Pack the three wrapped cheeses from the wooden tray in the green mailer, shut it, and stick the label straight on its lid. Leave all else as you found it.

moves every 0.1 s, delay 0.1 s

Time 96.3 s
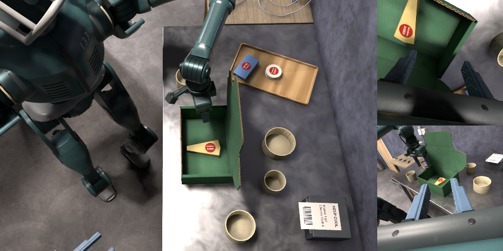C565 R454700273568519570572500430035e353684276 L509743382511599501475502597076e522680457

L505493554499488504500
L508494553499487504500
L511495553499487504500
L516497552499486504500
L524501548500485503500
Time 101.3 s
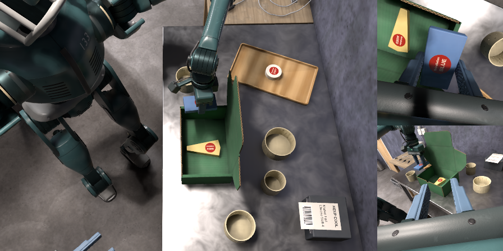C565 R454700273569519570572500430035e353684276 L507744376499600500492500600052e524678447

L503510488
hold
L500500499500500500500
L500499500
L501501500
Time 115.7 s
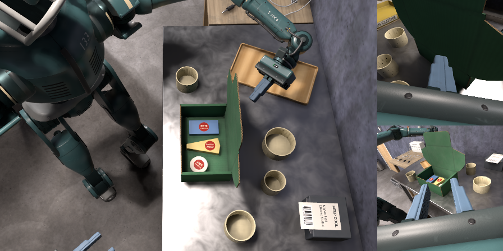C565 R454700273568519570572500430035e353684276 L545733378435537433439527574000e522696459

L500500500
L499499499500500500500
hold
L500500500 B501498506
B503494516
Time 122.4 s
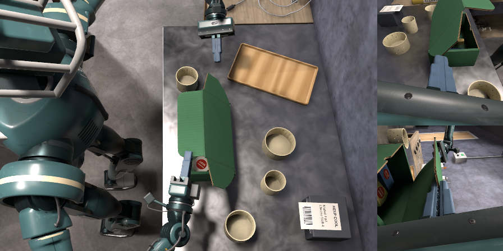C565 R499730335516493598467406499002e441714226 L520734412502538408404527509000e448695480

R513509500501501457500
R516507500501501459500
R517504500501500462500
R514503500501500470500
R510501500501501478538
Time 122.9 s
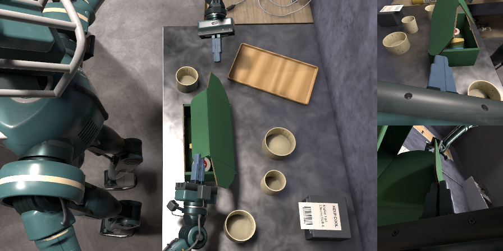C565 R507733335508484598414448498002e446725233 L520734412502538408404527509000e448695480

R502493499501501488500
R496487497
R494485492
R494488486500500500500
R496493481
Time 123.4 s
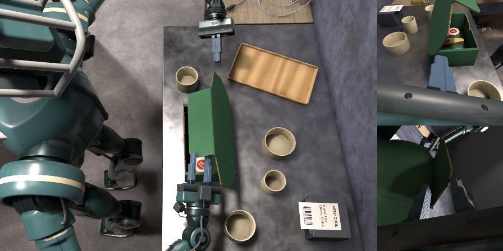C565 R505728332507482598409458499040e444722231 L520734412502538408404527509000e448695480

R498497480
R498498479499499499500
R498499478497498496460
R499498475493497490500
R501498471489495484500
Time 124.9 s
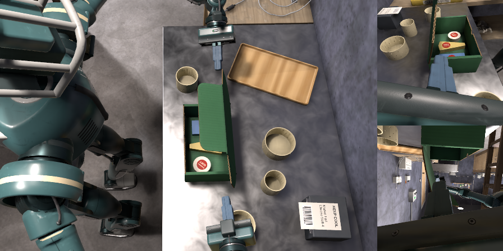C565 R523734305497537593405527486000e452712231 L521734405502538408404527509000e450696479

hold
hold
R500500501 L501500500
R502500503 L502500500499500501500
R504500504 L503500499
R505500504501501501500 L504500499500499501500
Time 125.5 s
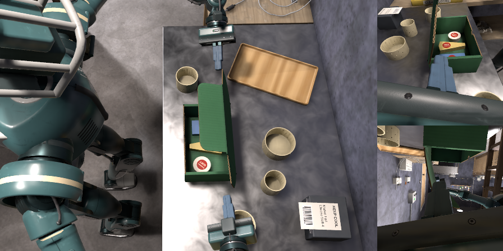C565 R524734306497538593405527486000e453712232 L521734405502537407404526509000e451696479

R504500504 L504500499500499501500
R504500504 L504500499
R504499504 L504500499500500501500
R505500504500501501500 L504500500500500502500
R505500504 L504500499
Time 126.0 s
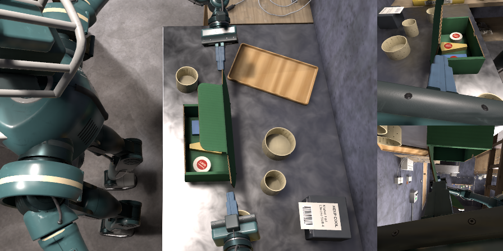C565 R526734308498537593404526488000e456713233 L523734404502538407403525508000e453696477

R504500504 L504500499500499501500
R502500505 L502500497
R501500505 L501500496
R500500505 L500500494
R500500505 L500500495
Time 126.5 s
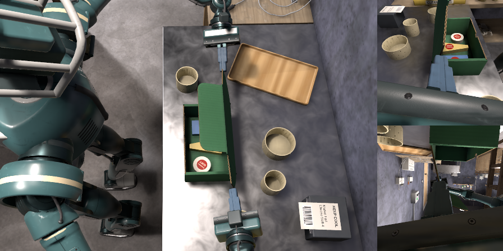C565 R528734310498537593404525488000e457714234 L525734403502538407403523507000e454696477

R499500505 L500500495
R499500505 L500500495
R499500505 L499500494
R500500499 L500500501
L500500501
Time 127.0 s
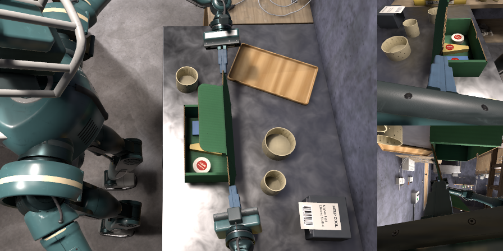C565 R528734312499537593404525489000e457714234 L524734401503538407403523507000e454696477

hold
hold
hold
hold
R494502502 L494501498
R489503504 L489503496
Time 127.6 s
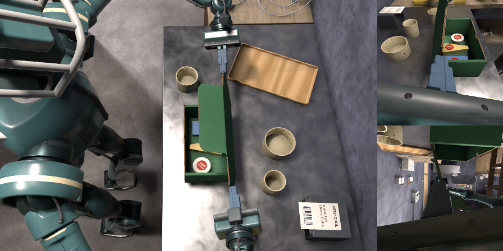C565 R527734312499537593404525488000e457714234 L524734401502538407403523507000e454696477

R484505506 L484504494
R482505508 L482504492
R480506511 L480505489
R480505513 L479505485
R481505516 L481504482
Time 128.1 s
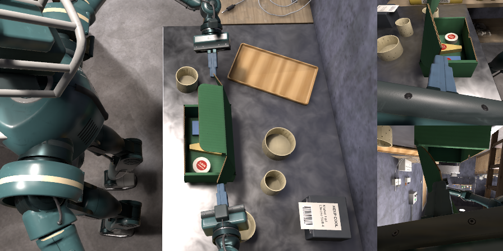C565 R518736315499537593404525488000e451714230 L515737398503538407403523507000e448697480

R483504517 L484504481
R486504519 L486503480
R489503520 L489503479
R491503521 L492502478
R494502521 L495501478
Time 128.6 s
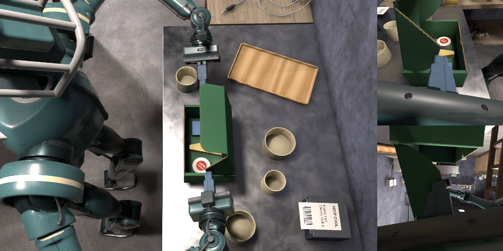C565 R511738325499537593404525488000e450715230 L508738388502538407403523507000e448698480

R498501521 L498500479e510499495
R500499519 L501500481e512497494
R501499516 L502500484
R502499512 L502499488
R501499507 L502499493
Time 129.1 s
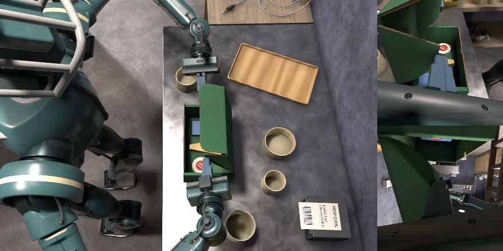C565 R511738334498537593404525488000e454717234 L508738379502538407403523507000e453697478

hold
hold
hold
R499501488501500500500 L498501512
R499501476 L497501525
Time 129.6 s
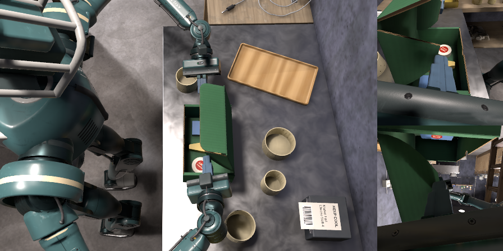C565 R511738333498536593404525488000e453717233 L508738380502538407403523507000e452697478

R502500470 L499500531
R505499470 L503499531500501500500
R509498470500499500500 L508498530500502500500
R513497474500497500540 L512497527500504500540
R519494485499491500540e522499512 L518494515501510500540
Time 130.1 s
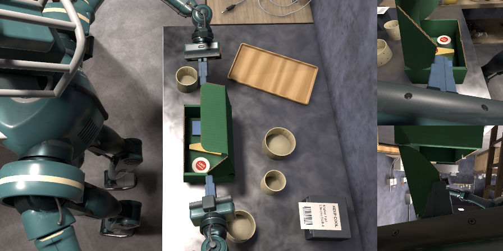C565 R514737317497536593404526487000e449715230 L511737395500537407403523510001e447697481

R523492496498485500540 L523492504502516500540
R523492501498484500540 L523492498502516500540
R518494502498487500537 L518494498501513500533
R509495502499492500500 L509496498501508500500
R503498501
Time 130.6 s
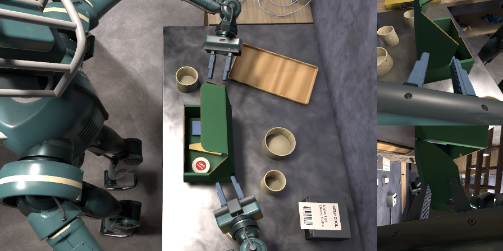C565 R523734317476538589410525465042e466715241 L520734396478539411408523533046e463697470

L500500500
hold
R500500501 L501500499
R499499508499501501500 L502500491499501500500e507497495
R498498516499502503500 L503499483499502501500
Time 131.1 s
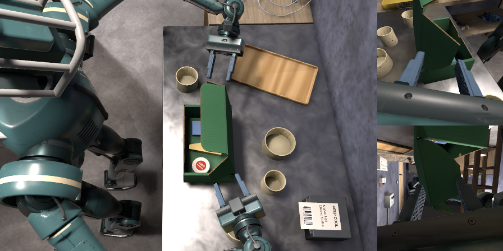C565 R523734318476539589410524465052e466715242 L521734395477539411409523534052e464697469

R498498520499502503500 L504499480500502501500
R498498521500501502500 L503499479500502501500
R497500521500501501500 L500500479
R497501519 L498500479499501500500
R496501517 L497500481
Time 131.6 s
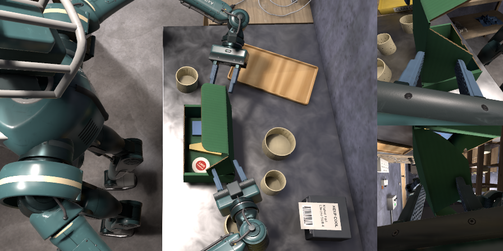C565 R522733329476539589408521467052e468717244 L521734384474538411409522536052e469697464

R495501516500500498500e501499502 L496500482
R493503513500500495500 L495502486500500497500
R492504508500500491500 L492504490500500493500
R490507504500500488500 L489506495500499488500
R489507502500500485500 L487507497500499485500
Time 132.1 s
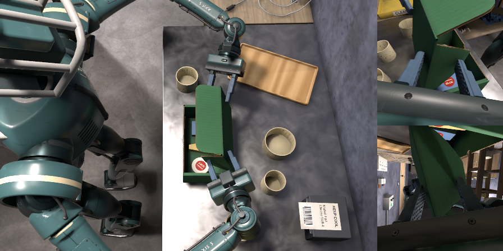C565 R518735334481541589411531466053e466717243 L518735378478541411412531536052e468697466

R489509500500501484500 L487509499500500483500
R489509500500500484500 L488510500500500483500
R490510500500500484500 L490511501500500483500
R490511500500500484500 L490512501500500483500
R491512500500500484497 L491512501500500484500
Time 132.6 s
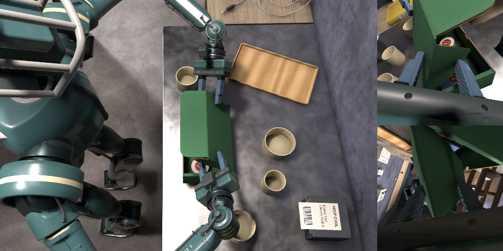C565 R513740334494545589424556467053e458718236 L512740378492545411426557536052e459700473

R492511500500500484500 L492512501500500484500
R493510500500500486500 L493511501500500486500
R494509499500500489500 L495509501500500489500
R497506500500500494500 L497506500500500493500e496498503
Le499498501
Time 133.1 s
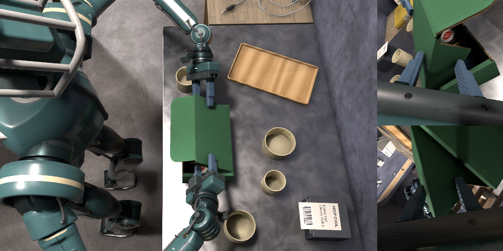C565 R509745334505545589439572467050e452720233 L508745378502545411441572535052e454702476

hold
R500500500500500500503 L500500500
hold
hold
hold
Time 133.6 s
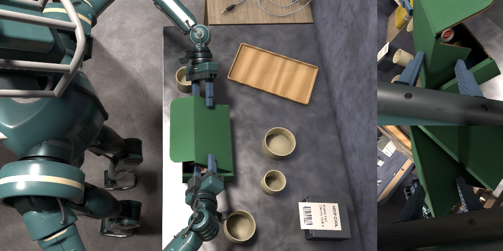C565 R509745334505545589439572467053e451720233 L508745378502545411441573535052e454701476

R500500497 L502498510
R500500494 L504496521
R500500495 L505495528
R500501498 L503496527
L503497526502499502500
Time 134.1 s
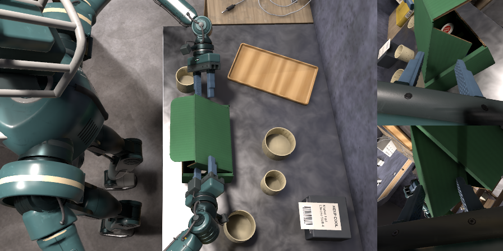C565 R509745332505545589439572467054e451719232 L510744388502545411441572535052e449701479

L502495523504498505540
L501489511509495512540
L498483496514492518540
Re500500500 L496479484518489522539e518469492
L495477479521487523500
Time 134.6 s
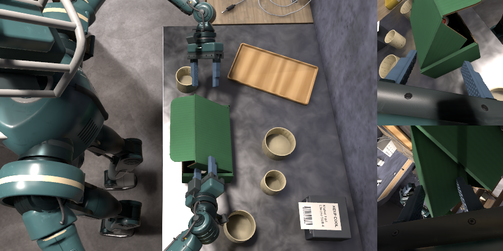C565 R509745332505545589439572467054e451719232 L510737391498562422422548540084e451692479

L493477474522485522500
L492479469522484521500
L492483464522483521500
L493486459522482520500e538458451
L494491457521482519500e536461443
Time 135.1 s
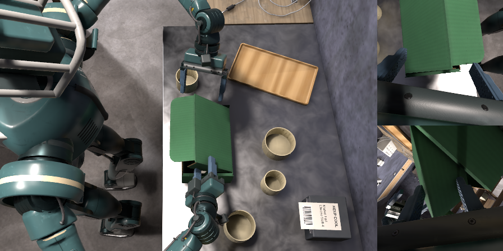C565 R509745332505545589439572467054e451719232 L506727374488587452403500524105e469671461

L496494459520483517500
L498500468516486513500
L499504478511490509500
L499504489505494505500
hold
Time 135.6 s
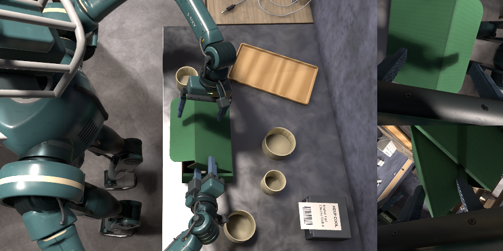C565 R509745332505545589439572467054e451719232 L505726360478593472403476499105e479662439

hold
L500500501500500500500
hold
R500500499 L500501500
R502497492 L501509502500501500500
R504495484 L501517504500502500500
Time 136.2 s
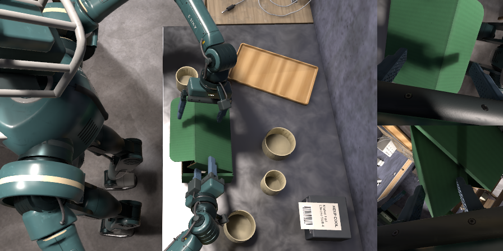C565 R510744331505545589439572467053e450719232 L505728360478593472403476499105e479662439

R504495477 L501522505
R503496474 L501522505500501500500
R502496473 L501523504500501500500
R501494475 L501523502
R501493479 L501521501e503506497
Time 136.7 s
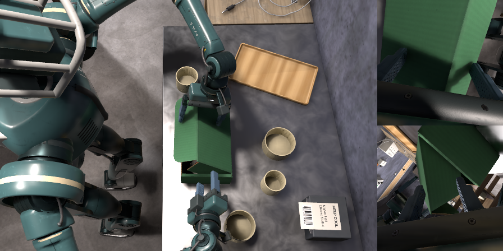C565 R511742318505545589439572467053e445715228 L505739362477593472403476501105e481669440

R500492485e494489494 L502516501500500499469
R500495492 L504511500500500496500
L505509500500500493500
L504507500501500495500
L502505500501500498500
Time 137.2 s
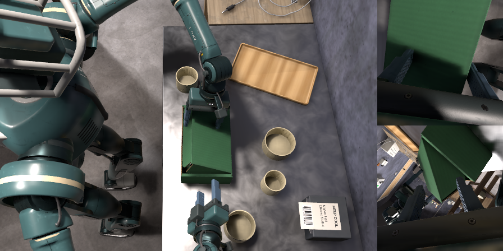C565 R511740314505545589439572467053e443712226 L507744362485595472401485501079e481668440

L500507500500500496500
L499511500500500492500
L498513501500500490500
L497514501500500489507
L497514501501500490500
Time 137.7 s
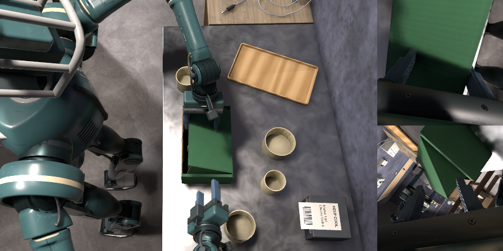C565 R511740314505545589439572467053e443712226 L507748362501596472400502501077e479664441

L497513501501500491500
L497512501500500492500
L497510501500500494500
hold
L499504501501500500500
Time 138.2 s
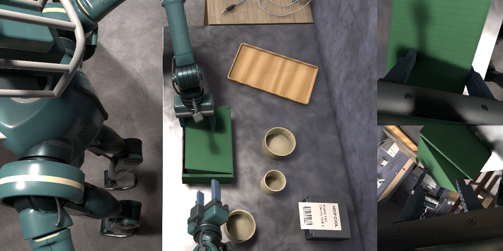C565 R511740314505545589439572467053e443712226 L506752362516595472401517501076e478660439

hold
hold
L500500500500500500500
hold
hold
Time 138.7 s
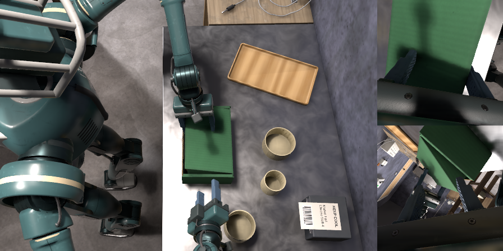C565 R511740314505545589439572467053e443712226 L506752362517594472402518501076e478660438

hold
L500500500500500500500
hold
hold
hold
R502499499499501500477 L500501500500500500532
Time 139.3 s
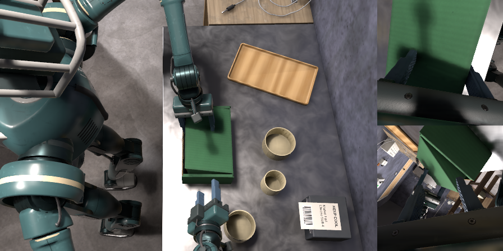C565 R511740314505545589439572467053e443712226 L506752362517594472402518501075e478660438

R509495498497505500500
R519492496494510499500 L500501500500500501500
R531496493491515498500 L497500501500500507500
R540502490488519498500 L491500501500500511500
R545505489487522498500 L489500500500500511500
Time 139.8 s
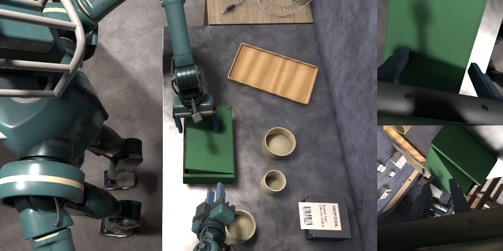C565 R521738311520554582435569470030e446710227 L504752362511595472401512501107e479662440

R545505487487523498500 L490501500500500510500
R544506485488524497500 L493505500
R543508485488524497500 L495510500500500503500
R542510485488525497500 L496513500
R541511483488525496500 L496513500
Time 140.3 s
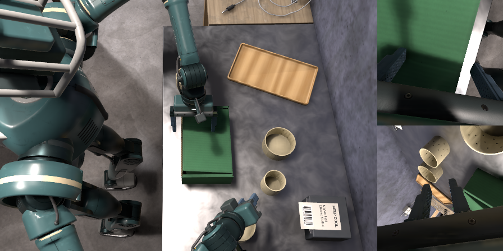C565 R544741304551569552427567483030e456709232 L501753362501596472400501501108e480665440

R539512483488524495500 L497512500
R537513483488524495500 L497511500
R534514484489522495500 L497509500
R531516486490520495500 L497507500
R525517489492515496500 L497498500
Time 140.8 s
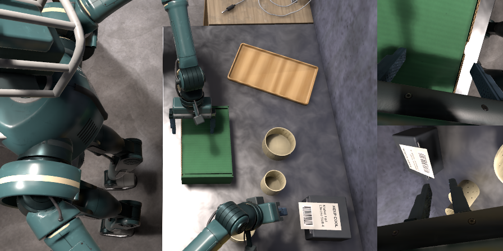C565 R563748296570570512430571499030e467713242 L501756362503596472400503501108e480665440

R519515493494510498500e514505516 L497488501500500503460
R510509496 L502477502497499502460e492494511
R503502499499502500500 L507472505493497501460e488495520
L515471511488495500460
L521474515484494500460
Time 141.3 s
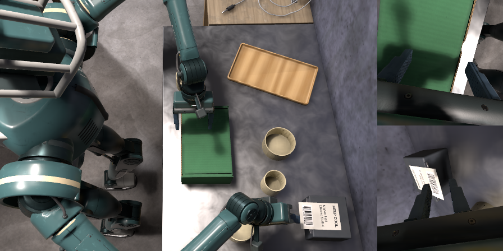C565 R570752293573568498432573503030e471714246 L502746364502594466400501498080e475664448

L521478515486494500460
L515484512491496499463
L508491506
L503498502
R500501500
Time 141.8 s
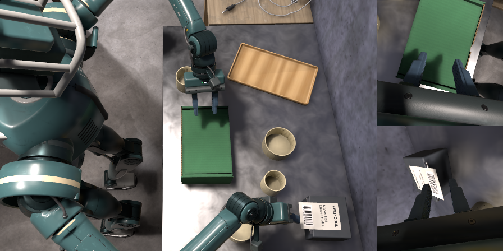C565 R570752294573568498432573503030e471714246 L510737369505586450400500490035e470669459

hold
hold
hold
R507505504
R515510507
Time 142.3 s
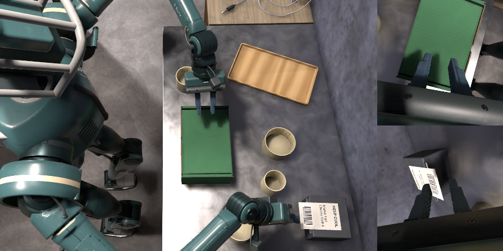C565 R571753294573568498432573503030e472715247 L510738369505587450400501490030e470669458

R518512509 L500500500
R518511508
R517508506
R516504503
R511498501
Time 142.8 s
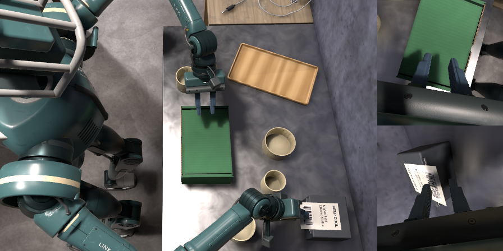C565 R580758298573569498431573503030e478716256 L510738369505587450400501490030e470669458

R505494500500500500470
R502493500
R503493500
R505493500
R506497499
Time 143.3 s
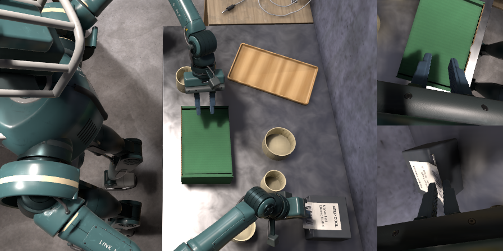C565 R582754298573568498432573503003e479715257 L510738369505587450400501490030e470669458

R502501500500500500500
hold
hold
hold
R500495500
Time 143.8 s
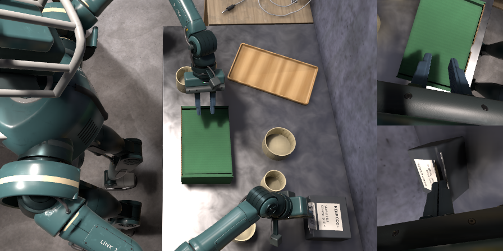C565 R583753298574567498433574503000e479715257 L510738369505587450400501490030e470669458

R501485500
R502475500
R501474500
R502474499
R502474500500499500500
